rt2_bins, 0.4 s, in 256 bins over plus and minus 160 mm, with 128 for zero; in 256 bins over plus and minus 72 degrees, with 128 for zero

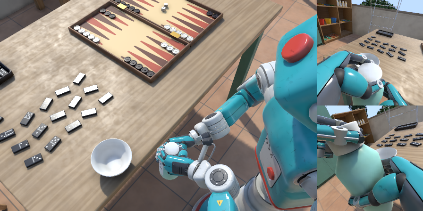R 313 -53 102, 48 82 -31, 87 -50 1, 51, tips 9 -4 82, 13 57 84, 2 57 83, -10 58 80, -18 59 72. L 311 -64 170, 8 -86 -51, -100 -8 -1, 19, tips 12 -13 81, 15 -40 82, 4 -44 83, -8 -32 41, -14 -27 34. Camera 366 231 772, -6 -57 -82, -100 10 0

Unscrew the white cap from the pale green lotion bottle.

0 128 128 128 128 128 128 111 128 128 128 128 128 128 128 128 128 128 128 128 128 128 128 130 128 128 128 128 156 237 128 128 128 128 128 128 128 128 128 128 128 128 128 128 128
